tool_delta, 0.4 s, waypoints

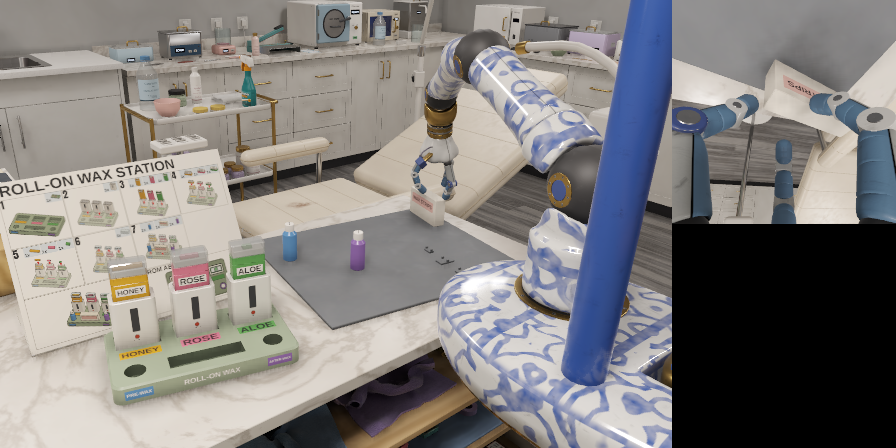R 260 516 1434, 8 98 19, -41 -14 90, 54, tips 0 -35 146, 31 17 146, -30 17 147. Base. Camera 622, 0 39 92, 100 -1 0

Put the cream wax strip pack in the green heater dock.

R503499514500500500495t500503500i497498500m504499500 B500500500
